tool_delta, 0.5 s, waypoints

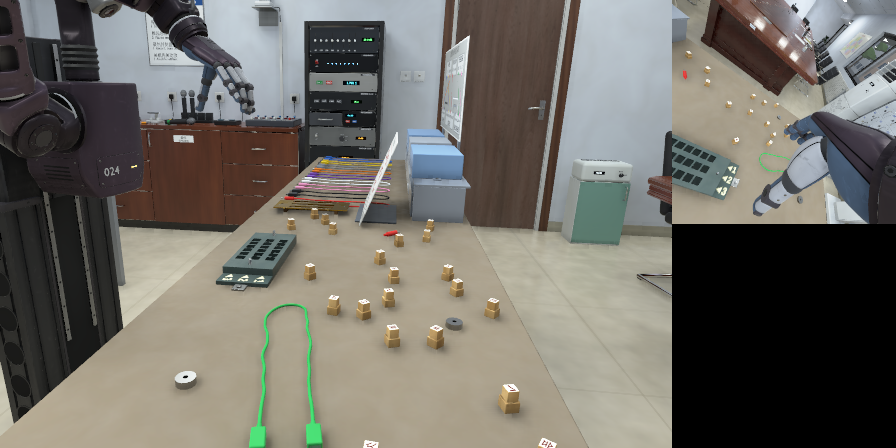R -194 36 840, 0 100 0, 95 0 -32, 81, tips 13 -10 103, 18 89 104, 3 90 105, -11 90 102, -24 88 86. Base. Camera 359, 0 28 96, 100 -1 0

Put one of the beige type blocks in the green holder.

R500500500500500500483i496500500m501449468r502445473l505455497
